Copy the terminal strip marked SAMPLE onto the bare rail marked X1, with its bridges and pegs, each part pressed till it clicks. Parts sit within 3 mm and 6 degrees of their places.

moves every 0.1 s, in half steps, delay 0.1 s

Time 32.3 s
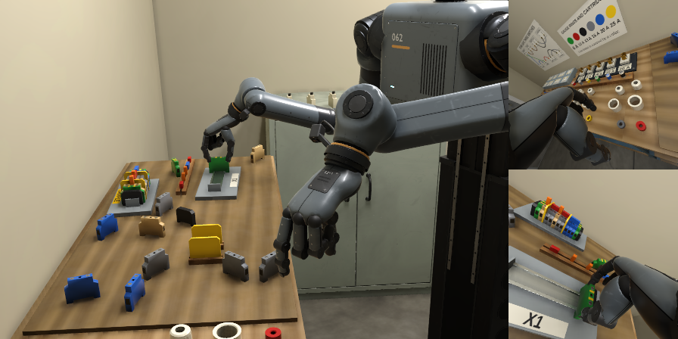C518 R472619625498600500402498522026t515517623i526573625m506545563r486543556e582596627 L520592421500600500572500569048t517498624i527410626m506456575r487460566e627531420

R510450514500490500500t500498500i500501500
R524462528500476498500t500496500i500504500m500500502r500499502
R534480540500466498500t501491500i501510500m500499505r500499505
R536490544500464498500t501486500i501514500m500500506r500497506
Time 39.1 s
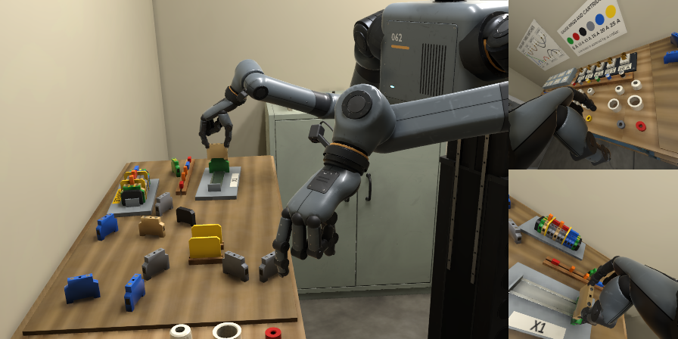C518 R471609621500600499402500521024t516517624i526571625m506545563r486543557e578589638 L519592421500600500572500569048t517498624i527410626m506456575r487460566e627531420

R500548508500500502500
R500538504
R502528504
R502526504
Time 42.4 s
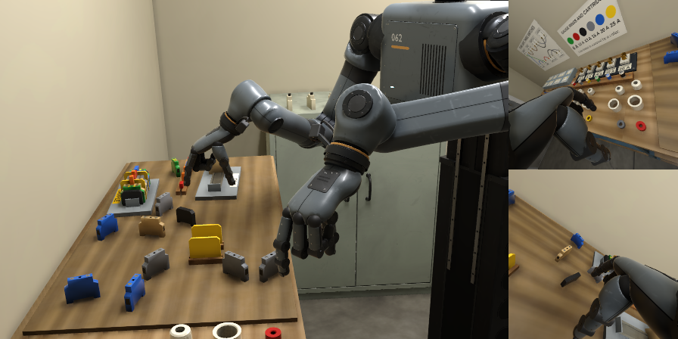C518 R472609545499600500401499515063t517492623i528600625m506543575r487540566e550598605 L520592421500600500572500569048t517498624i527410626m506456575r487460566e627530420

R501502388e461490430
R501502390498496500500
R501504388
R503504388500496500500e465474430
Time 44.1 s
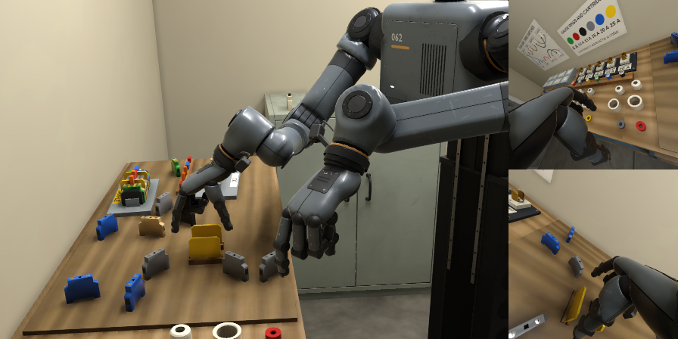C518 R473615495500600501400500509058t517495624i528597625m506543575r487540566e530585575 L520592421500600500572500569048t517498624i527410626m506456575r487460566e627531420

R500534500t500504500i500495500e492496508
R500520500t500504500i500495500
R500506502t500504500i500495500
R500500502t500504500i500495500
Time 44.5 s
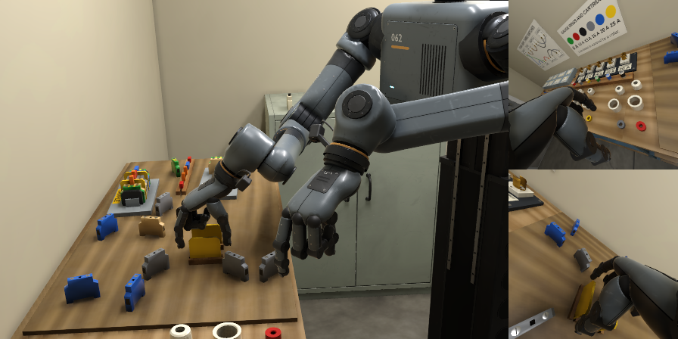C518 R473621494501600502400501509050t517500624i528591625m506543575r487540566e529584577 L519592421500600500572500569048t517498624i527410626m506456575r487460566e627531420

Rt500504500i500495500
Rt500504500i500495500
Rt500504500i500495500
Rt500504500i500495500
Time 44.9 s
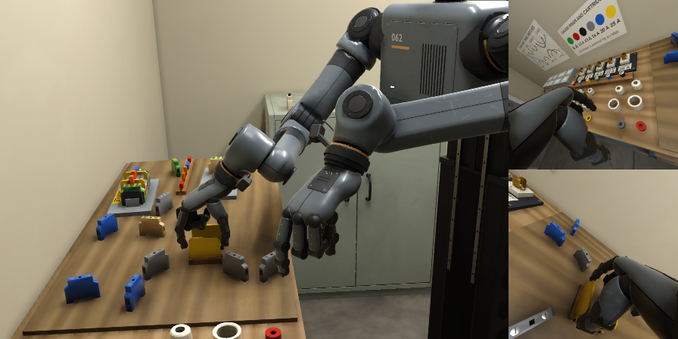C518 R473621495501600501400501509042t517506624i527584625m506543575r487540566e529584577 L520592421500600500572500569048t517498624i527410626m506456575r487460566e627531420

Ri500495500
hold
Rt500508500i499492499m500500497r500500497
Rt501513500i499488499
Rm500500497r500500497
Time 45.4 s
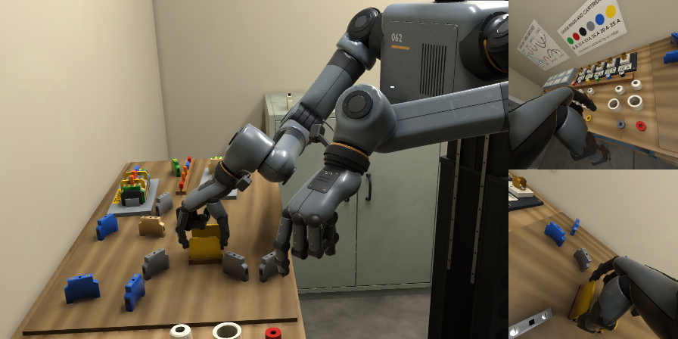C518 R473621495501600501400501509040t516506624i527582625m506544572r487540564e529584577 L520592421500600500572500569048t517498624i527410626m506456575r487460566e627531420

Rt501514500i499487499m500500497r500500497
Rm500500497r500500497
Rm500500497r500500497
Rm500500497r500500497
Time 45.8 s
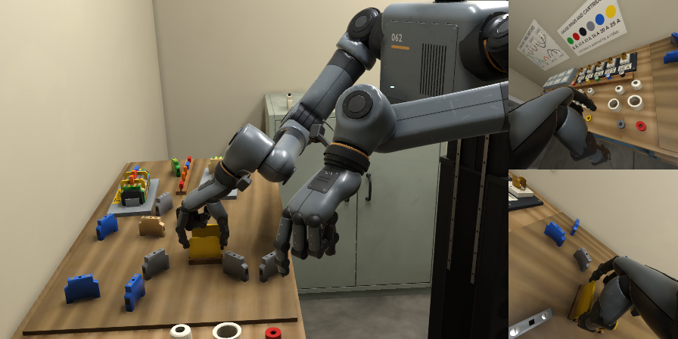C518 R473621495501600501400501509039t516507624i527581625m506544569r487540561e529584577 L520592421500600500572500569048t517498624i527410626m506456575r487460566e627531420

R500496500
R500476500t502514499m500500497r500501497
R500450504
R500428520
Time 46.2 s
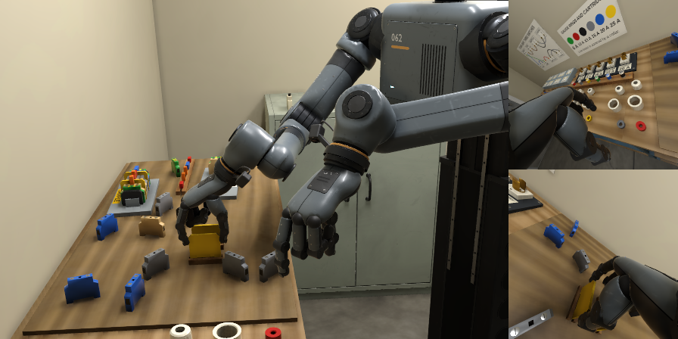C518 R473616495501600501400501509039t516507624i527582625m506544566r487541558e529583577 L520592421500600500572500569048t517498624i527410626m506456575r487460566e627531420

R502420542500502500500m500501498r500501499
R499432572e489502552
R499452596e495508574
R499466610502502500500
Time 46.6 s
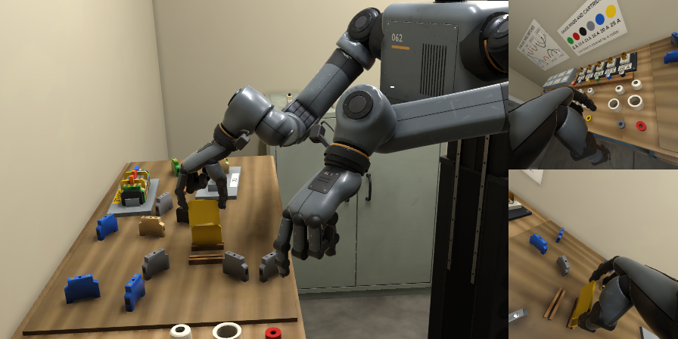C518 R473602509500600501401500510039t516507624i527582625m506545564r487542557e527584587 L520592420500600500572500569048t517498624i527410626m506456575r487460566e627531420

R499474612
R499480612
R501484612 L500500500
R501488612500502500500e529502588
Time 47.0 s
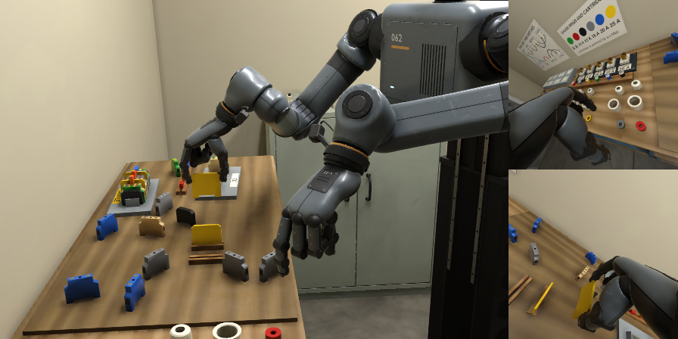C518 R472597533500600501401500511039t516507624i527582625m506545564r487542557e531587605 L520592421500600500572500569048t517498624i527410626m506456575r487460566e627531420

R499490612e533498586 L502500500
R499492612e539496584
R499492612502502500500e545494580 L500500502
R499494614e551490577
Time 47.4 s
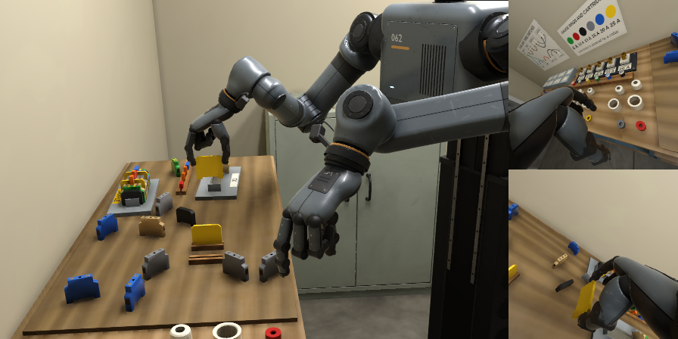C518 R472595557500600501401500513039t516507624i527582625m506545564r487542557e540586623 L520592421500600500572500569048t517498624i527410626m506456575r487460566e627531420

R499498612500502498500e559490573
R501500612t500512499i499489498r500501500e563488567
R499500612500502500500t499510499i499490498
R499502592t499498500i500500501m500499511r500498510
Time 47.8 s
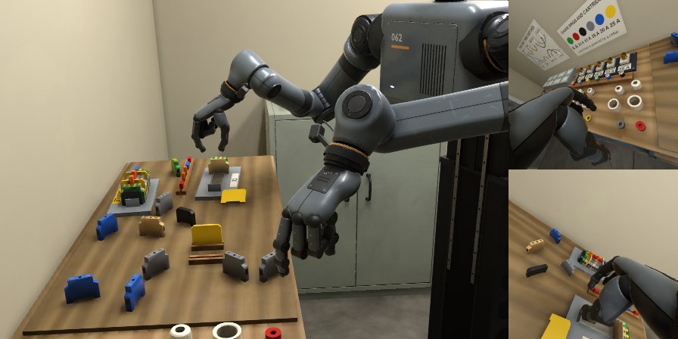C518 R472595581500600500401500514013t518525623i525564623m506545564r486543557e553584638 L520592421500600500572500569048t517498624i527410626m506456575r487460566e627531420

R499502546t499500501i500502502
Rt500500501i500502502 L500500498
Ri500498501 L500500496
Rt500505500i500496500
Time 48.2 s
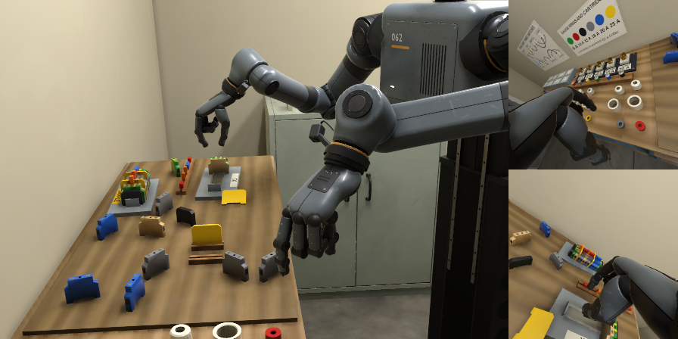C518 R472595587500600500401500514012t517525623i525565625m506544575r487540566e557583640 L520592421500600500572500569048t517498624i527410626m506456575r487460566e627530420

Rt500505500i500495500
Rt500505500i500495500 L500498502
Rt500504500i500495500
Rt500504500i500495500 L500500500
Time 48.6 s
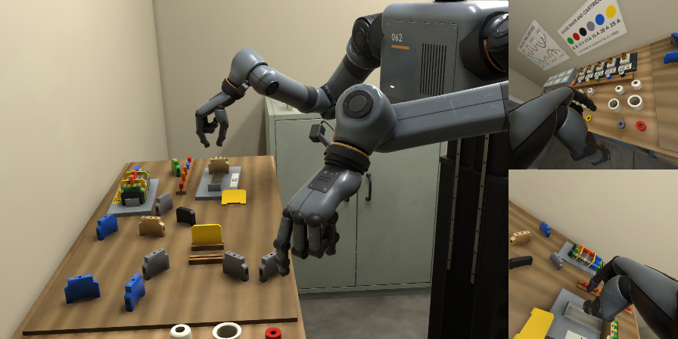C518 R472595587500600500401500514004t517531623i525559625m506544575r487540566e557583640 L520592421500600500572500569048t517498624i527410626m506456575r487460566e627530420

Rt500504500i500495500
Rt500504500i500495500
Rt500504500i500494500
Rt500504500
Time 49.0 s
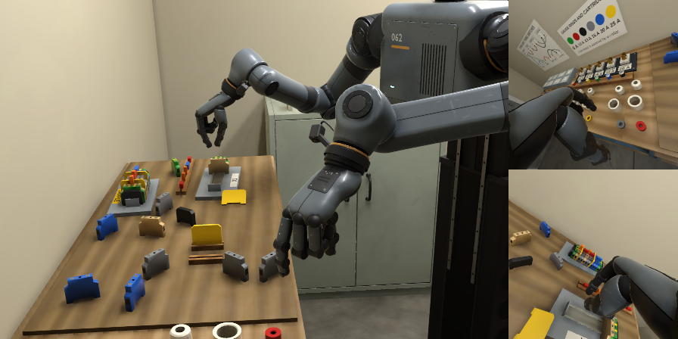C518 R472595587500600500401500514000t517535623i524554625m506544575r487540566e557583640 L520592421500600500572500569048t517498624i527410626m506456575r487460566e627530420

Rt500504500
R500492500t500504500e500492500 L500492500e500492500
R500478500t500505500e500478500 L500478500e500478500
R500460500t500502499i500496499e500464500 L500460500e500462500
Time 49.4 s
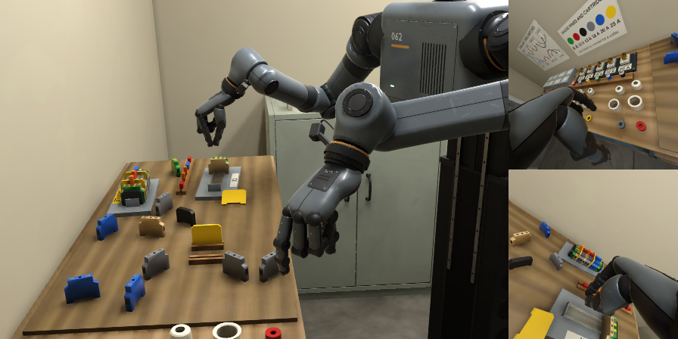C518 R472593587500600500401500514000t517539624i524551625m506544575r487540566e557581640 L520590421500600500572500569048t517498624i527410626m506456575r487460566e627528420

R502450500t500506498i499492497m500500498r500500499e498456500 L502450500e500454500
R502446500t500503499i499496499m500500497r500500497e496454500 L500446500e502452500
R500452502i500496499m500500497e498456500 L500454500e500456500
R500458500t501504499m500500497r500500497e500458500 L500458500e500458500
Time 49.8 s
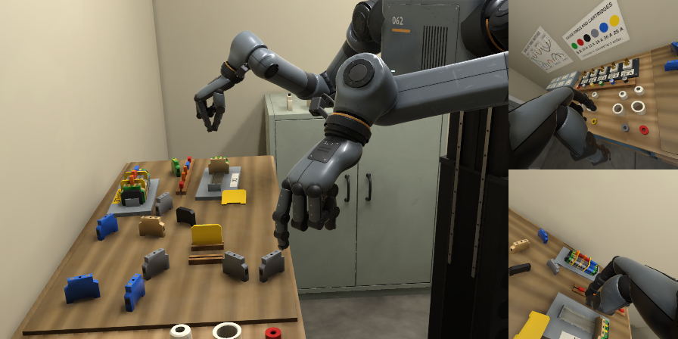C518 R472582587500600500401500514000t516539624i524550625m506544572r487540564e556572640 L520579421500600500572500569048t517498624i527410626m506456575r487460566e627518420

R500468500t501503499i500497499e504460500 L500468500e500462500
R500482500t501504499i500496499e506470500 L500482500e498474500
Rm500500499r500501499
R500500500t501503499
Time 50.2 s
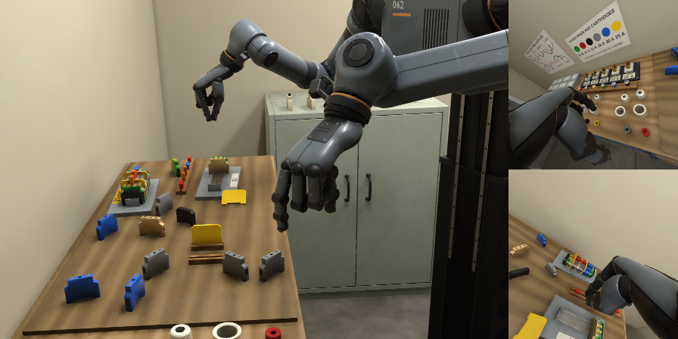C518 R472578587500600500401500514000t516539624i524549625m506544570r487541562e557565640 L520575421500600500572500569048t517498624i527410626m506456575r487460566e627513420

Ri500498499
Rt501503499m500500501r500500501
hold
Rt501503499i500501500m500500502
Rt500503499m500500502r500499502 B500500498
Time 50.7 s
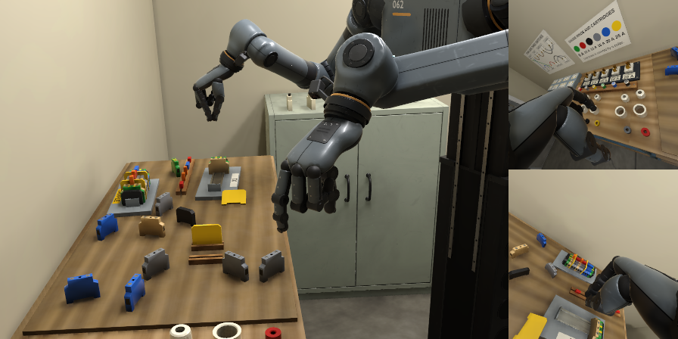C518 R472578587500600500401500514000t516538624i524548624m506544571r487541563e557566640 L520575421500600500572500569048t517498624i527410626m506456575r487460566e627513420

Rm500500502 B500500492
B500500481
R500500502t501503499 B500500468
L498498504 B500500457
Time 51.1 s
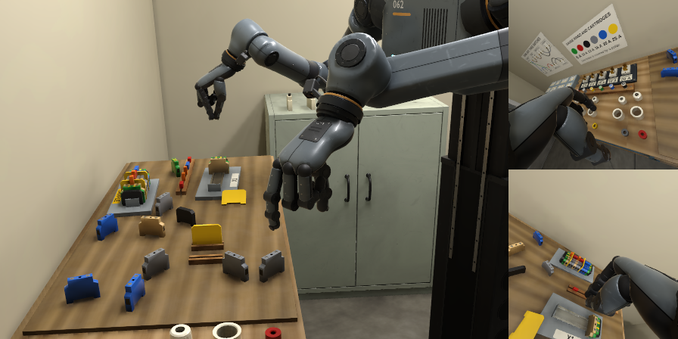C518 R474578594500600501402500519000t515537624i524548624m506544573r487540564e561566643 L514575425500600500575500566048t517498624i527410626m506456575r487460566e621513419

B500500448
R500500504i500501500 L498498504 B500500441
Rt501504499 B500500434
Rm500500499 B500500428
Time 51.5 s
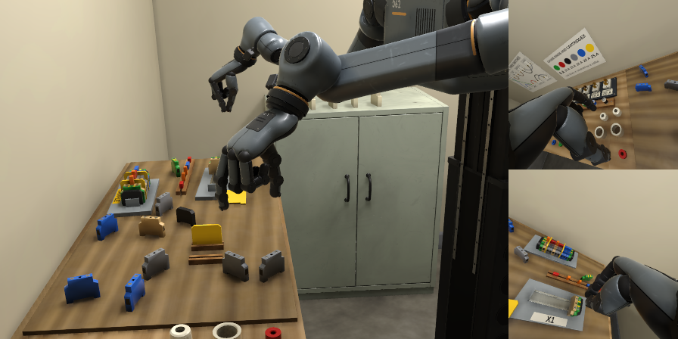C518 R483578618500600500406500535000t516537624i524548624m506544573r487540564e578566652 L494575445500600500585500552048t517498624i527410626m506456575r487460566e598513421

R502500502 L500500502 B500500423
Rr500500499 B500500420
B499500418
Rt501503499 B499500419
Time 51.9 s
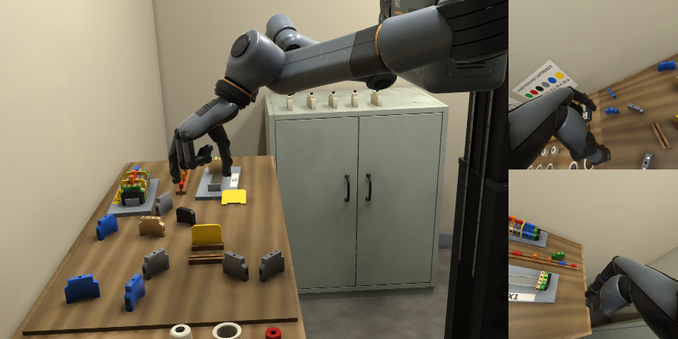C518 R502578648501600500417500556000t516537624i524548624m506544572r487540564e602565658 L472575477500600500595500531048t517498624i527410626m506456575r487460566e568513429

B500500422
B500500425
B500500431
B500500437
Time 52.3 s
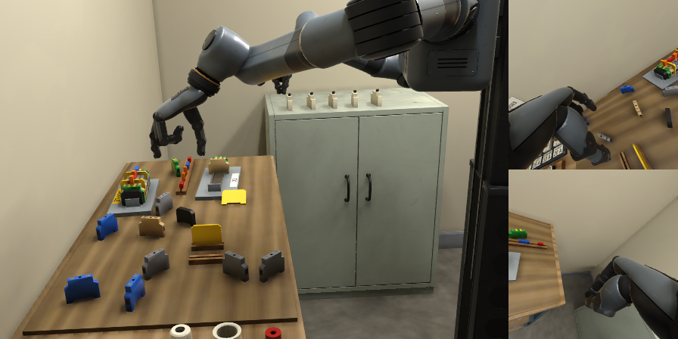C518 R527578671500600500432500573000t516537623i524548624m506544572r487540564e627566659 L460575512500600500600500509048t517498624i527410626m506456575r487460566e542513443

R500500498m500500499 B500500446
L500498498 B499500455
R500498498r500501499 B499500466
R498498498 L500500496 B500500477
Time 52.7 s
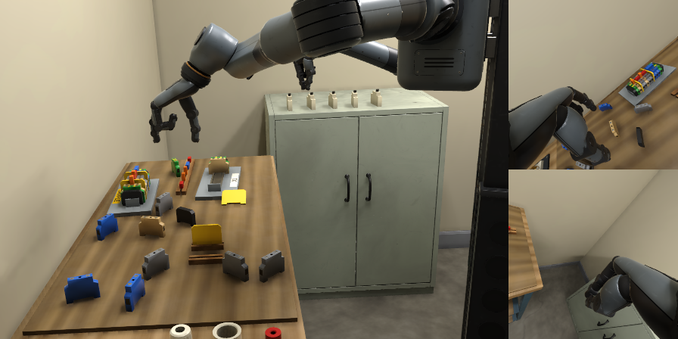C518 R545578683500600500443500582000t516537623i524548624m506544571r487540563e642566657 L456574534500600500600500495048t517498624i527410626m506456575r487460566e528513455

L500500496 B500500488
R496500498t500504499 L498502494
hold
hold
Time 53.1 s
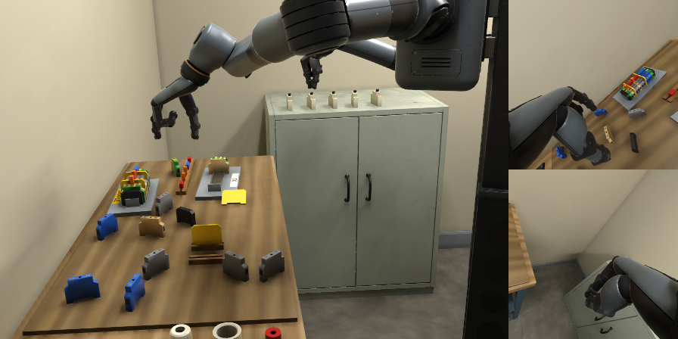C518 R547578684500600500444500583000t515537623i524548624m506544571r487541563e644566656 L455575537500600500600500493048t517498624i527410626m506456575r487460566e526513457

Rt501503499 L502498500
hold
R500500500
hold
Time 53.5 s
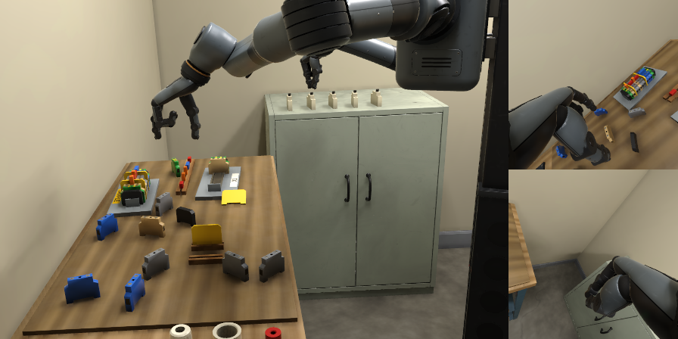C518 R547578684500600500444500583000t515537623i524548624m506544571r487541563e643566656 L455575537500600500600500493048t517498624i527410626m506456575r487460566e526513457

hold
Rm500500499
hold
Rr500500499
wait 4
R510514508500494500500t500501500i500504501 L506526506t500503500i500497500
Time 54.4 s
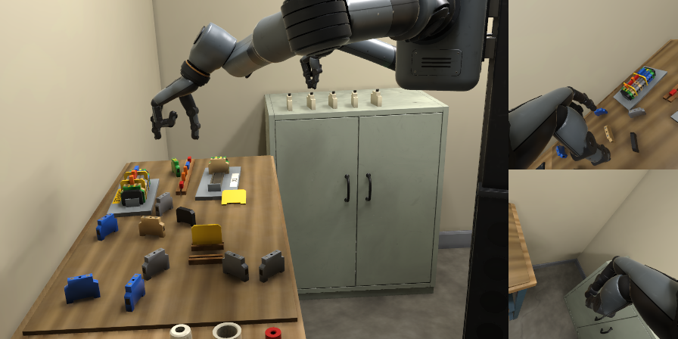C518 R547578684500600500444500583000t515537623i524548624m506544570r487541562e643566656 L455575537500600500600500493048t517498624i527410626m506456575r487460566e526513457

R520530516500484500500t500487501i502519503m500500502r500499502 L512554516498498502500
R530532524500476500500t500471501i503533503m500500504r500499504 L526570536494494504500
R536524530500470500500t500466500i503537502m500500505r500499505 L539570556490490506500
R540520536500468500500t501476499i503529498 L549562573488488508500
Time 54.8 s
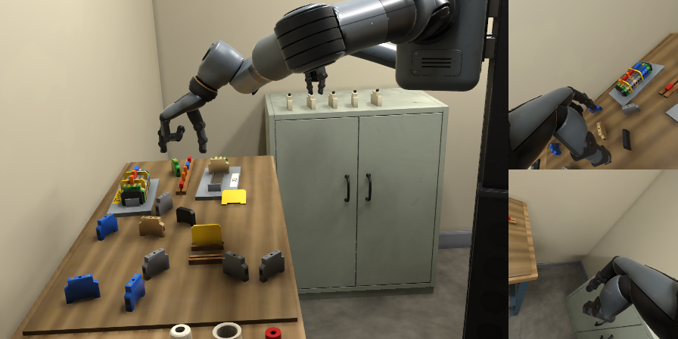C518 R552584689501600500432500573029t515514625i526575628m506544574r487540565e653564653 L460588544498600496600502497052t517501624i528407626m506456575r487460566e522523462

R542518536500466500500i502515497 L555554581488486508500e463566576
R542516534500466500500 L557548583486486508500
R542516534500468500500i500501499 L557546583486488508500
R540518534500468500500 L557548583486488506500
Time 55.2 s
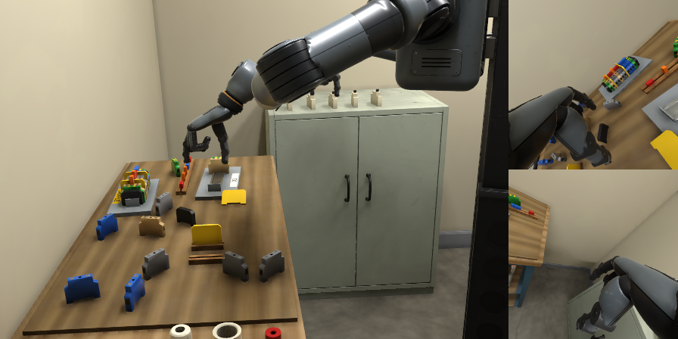C518 R561588696501600500416500554048t516502623i528590625m506544575r487540567e663559651 L472598561493599486599508506052t517501624i528407626m506456575r487460566e516538480

R536522530500470500500t500501500 L555552579486488506500e489556606
R528526524500478502500i500499500 L547562571488488506500e499548600
R518528516500486500500 L539570558490490504500e509546586
R508518506500494500500 L526564536494494502500e513536558
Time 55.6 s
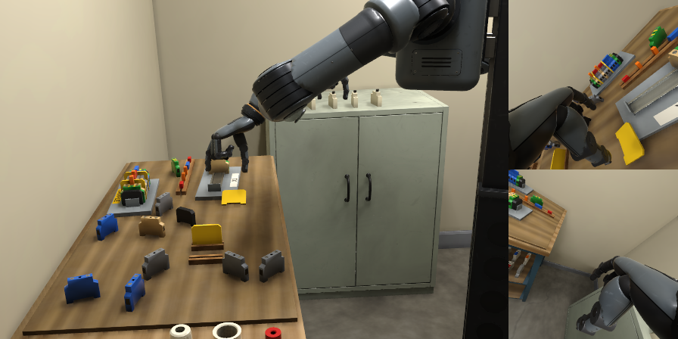C518 R568593702500600500408500539047t516503623i527589625m506544575r487540567e667556650 L482611576490597476598513514052t517501624i528407626m506456575r487460566e515549501

L512550514e512522530
L502528502
hold
hold
